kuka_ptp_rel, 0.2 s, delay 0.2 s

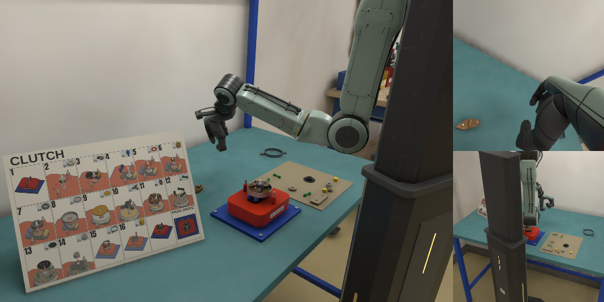R joints -41 -3 112 -32 -86 40, 469 203 134, 1 -15 -99, 99 -10 2, 23, tips 22 27 128, 22 86 130, 8 52 89, -13 48 79. Torso joints 841. Base. Camera -514 694 587, 81 -44 -39, -46 -89 3

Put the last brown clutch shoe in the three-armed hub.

PTP_REL {A1 1.25, A2 -1.87, A3 1.27, A4 3.90, A5 4.64, A6 -5.75}
